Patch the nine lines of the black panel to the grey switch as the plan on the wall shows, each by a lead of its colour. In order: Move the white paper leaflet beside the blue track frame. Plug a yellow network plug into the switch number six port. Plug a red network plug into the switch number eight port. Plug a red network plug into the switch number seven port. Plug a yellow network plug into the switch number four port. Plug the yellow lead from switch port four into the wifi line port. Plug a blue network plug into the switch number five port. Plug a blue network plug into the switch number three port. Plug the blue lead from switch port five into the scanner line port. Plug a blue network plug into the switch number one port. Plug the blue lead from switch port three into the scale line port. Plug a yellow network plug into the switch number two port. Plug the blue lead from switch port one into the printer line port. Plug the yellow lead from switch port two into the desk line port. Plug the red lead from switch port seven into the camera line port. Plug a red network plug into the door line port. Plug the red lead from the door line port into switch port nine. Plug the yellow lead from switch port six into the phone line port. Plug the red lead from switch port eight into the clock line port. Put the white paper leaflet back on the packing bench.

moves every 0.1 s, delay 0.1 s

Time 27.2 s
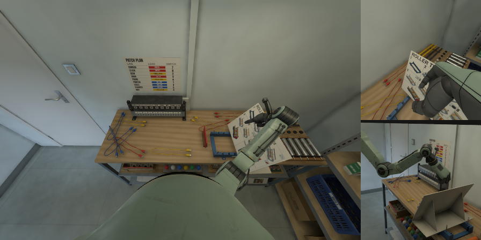C551 R607658372455583534586529541025t519526649i520586650m508553589r487548579e549643286 E502551

R458534507505486495500
R456531506504486494500
R454529505504486494500
R454528504504486494500
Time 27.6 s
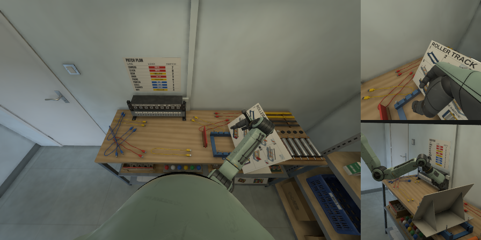C551 R589674375456585529577519561025t519526649i520586650m508553589r487548579e536653280 E502551

R454528504504486495500
R455528505504487495500
R457528505504487495500
R459527504504488495500
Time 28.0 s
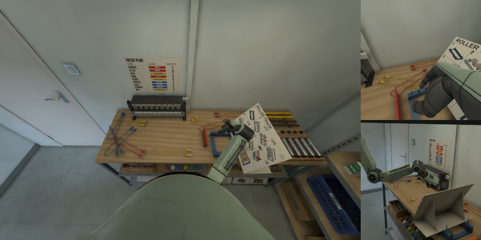C551 R568686377458587525563508577025t519526649i520586650m508553589r487548579e523659274 E502551

R466521503503490496500
R476514501502493497500
R487508501502496498500
hold
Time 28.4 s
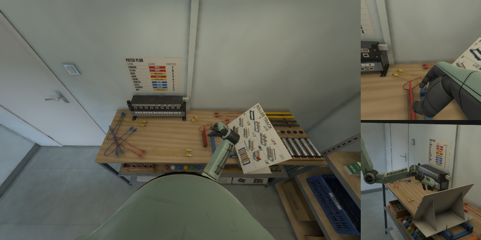C551 R554696379461589522551501586025t519526649i520586650m508553589r487548579e516663269 E502551

hold
hold
hold
R501500499 B500500502
